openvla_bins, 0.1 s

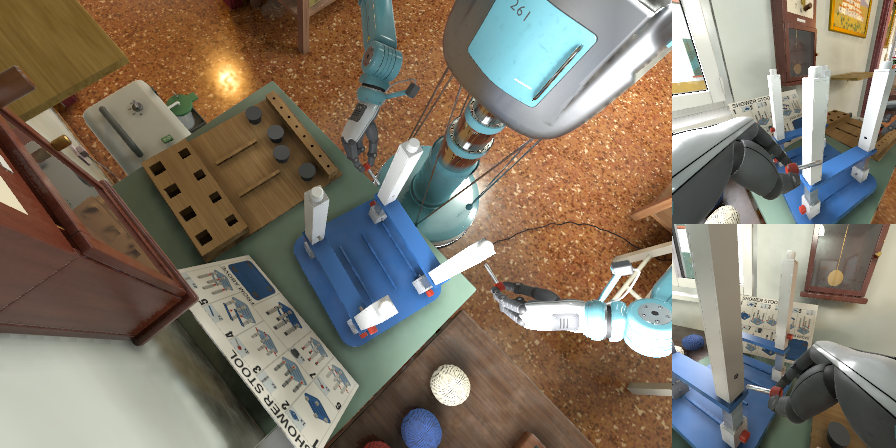R 68 -138 880, 23 76 60, -79 51 -35, 4, tips 16 33 124, 17 60 125, 7 45 63. L 316 125 722, -39 -28 88, 90 -31 30, 4, tips 15 -32 124, 16 -58 125, 7 -45 62. Base. Camera 1732, 7 -32 -95

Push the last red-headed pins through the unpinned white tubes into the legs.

130 126 127 124 137 128 0 128 128 128 128 128 128 128 128 128 120 136 139 134 128 121 0 128 128 128 128 128 128 128 128 128 128 128 128
